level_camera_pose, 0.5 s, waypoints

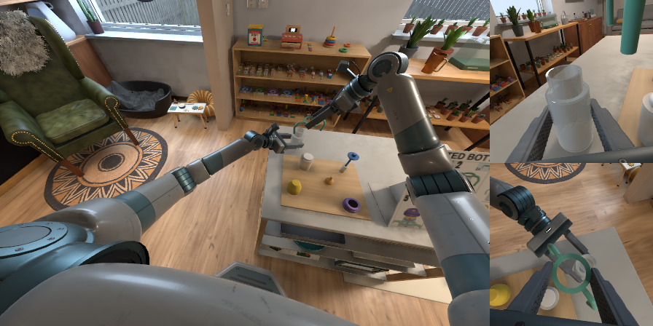R 269 402 541, -41 86 29, 58 1 81, 61. L 261 568 603, 87 34 35, 38 0 -93, 59. Base. Camera 622, 0 78 63, 100 0 0
R567600385459586529558501581061 L565642401587534535538500407059 B500500500

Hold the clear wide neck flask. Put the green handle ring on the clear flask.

R565613400453586519538501592056 L565642401587535535538500407049
